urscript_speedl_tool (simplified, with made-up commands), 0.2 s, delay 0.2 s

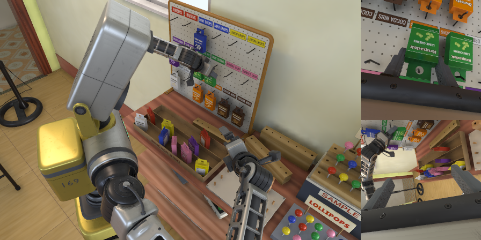R 148 647 540, -11 47 88, 44 81 -38, 110. L 123 709 1023, 49 70 51, -72 0 70, 54. Base. Camera 1002, -1 70 71, 100 1 0

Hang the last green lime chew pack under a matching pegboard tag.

right: speedl(in_tool([0.000, 0.000, 0.000, 0.00, 0.00, 0.00]), a=5)
right: rq_move(0)
left: speedl(in_tool([-0.017, -0.006, 0.043, 0.02, 0.34, 0.04]), a=5)
left: rq_move(137)
set_base([0.000, 0.000, 0.00])
